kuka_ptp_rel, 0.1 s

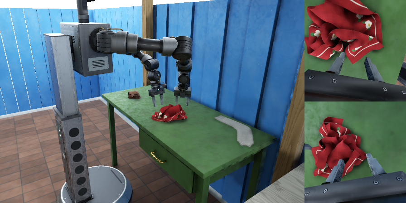R joints 87 40 -122 89 -42 -2 -87, 570 -301 890, 17 18 -97, 71 -70 0, 60. L joints 78 -17 -120 61 -45 5 81, 483 -149 853, -1 -28 -96, -100 3 0, 53. Torso joints 840. Base. Camera -411 -1321 1448, 54 76 -36, 81 -58 0

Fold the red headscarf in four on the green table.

R: PTP_REL {A1 -1.68, A2 -0.53, A3 -0.10, A4 -1.76, A5 1.27, A6 -0.03, A7 -0.97}
L: PTP_REL {A1 -1.68, A2 -0.60, A3 -0.93, A4 -2.53, A5 0.81, A6 0.39, A7 -1.28}
